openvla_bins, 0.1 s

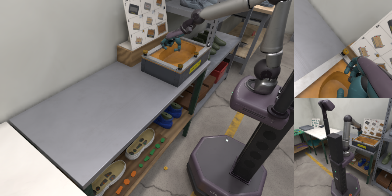R 135 -274 1163, -7 76 65, -96 -23 17, 24, tips 16 19 106, 17 74 108, 6 44 74, -10 40 66, -21 39 60. Base. Camera 1509, 7 -77 -64

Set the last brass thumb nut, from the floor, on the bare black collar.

125 140 114 126 125 125 65 128 128 128 128 128 128 128 128 128 128 128 128 128 128 128 128 128 128
